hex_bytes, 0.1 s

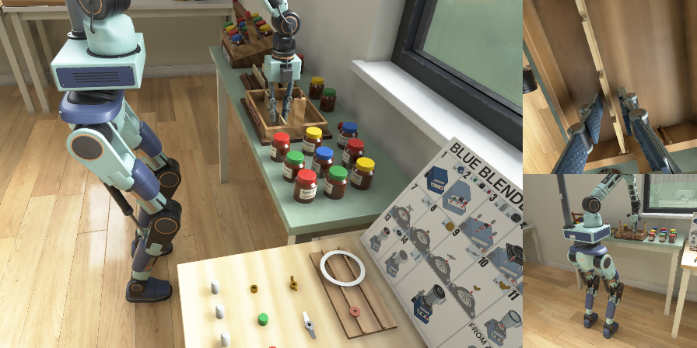R 79 553 1047, 1 100 0, 97 -1 25, 25. Base. Camera 1395, 3 60 80, 100 -4 0

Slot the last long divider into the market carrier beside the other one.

7FE8027EA800800800D19800800800
